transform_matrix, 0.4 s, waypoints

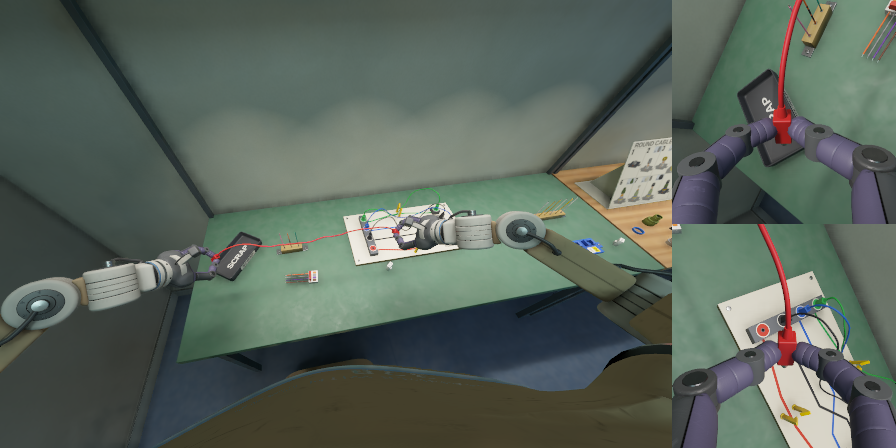R 453 -267 1026, 60 31 -74, 77 -47 43, 6, tips 0 -10 145, 0 13 146. L 454 269 1026, 60 -31 -74, -77 -47 -43, 6, tips 0 11 145, 0 -12 146. Base. Camera 89 -13 1571, 62 -11 -78, -17 -99 0
right matrix: 0.210 0.773 0.599 0.453 0.828 -0.466 0.311 -0.267 0.520 0.430 -0.738 1.026; gripper: 0.006; thumb: 0.000 -0.010 0.145; index: 0.000 0.013 0.146
left matrix: 0.216 -0.767 0.604 0.454 -0.825 -0.474 -0.306 0.269 0.522 -0.432 -0.735 1.026; gripper: 0.006; thumb: 0.000 0.011 0.145; index: 0.000 -0.012 0.146
base: 0.000 0.000 0.000

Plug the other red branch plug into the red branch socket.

right matrix: 0.210 0.773 0.598 0.453 0.828 -0.466 0.311 -0.267 0.520 0.430 -0.738 0.942; gripper: 0.000; thumb: 0.000 0.013 0.133; index: 0.000 -0.024 0.123
left matrix: 0.217 -0.767 0.604 0.454 -0.825 -0.475 -0.306 0.269 0.522 -0.432 -0.735 0.942; gripper: 0.000; thumb: 0.000 -0.012 0.132; index: 0.000 0.023 0.124
